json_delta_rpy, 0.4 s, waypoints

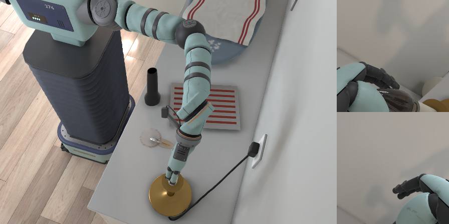R 369 -114 461, 29 96 -3, 94 -29 -19, 81, tips 13 -10 103, 18 89 104, 3 90 105. L 486 589 298, -1 0 -100, -100 2 1, 41, tips 13 -13 104, 20 -66 106, 6 -66 105. Camera 766 620 1145, -46 -10 -88, -29 96 4

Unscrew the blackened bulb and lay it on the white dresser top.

{"right": {"position": {"x": 0.0, "y": 0.1, "z": 0.0}}, "left": {"position": {"x": 1.8, "y": 0.7, "z": 0.0}, "rotation": {"roll": -0.6, "pitch": -0.4, "yaw": -35.4}, "grip": 0.51, "thumb": {"thumb_x": 0.4, "thumb_y": 0.6, "thumb_z": 0.0}, "index": {"index_x": 0.5, "index_y": -0.4, "index_z": 0.0}, "middle": {"middle_x": 0.0, "middle_y": -0.1, "middle_z": 0.0}}}
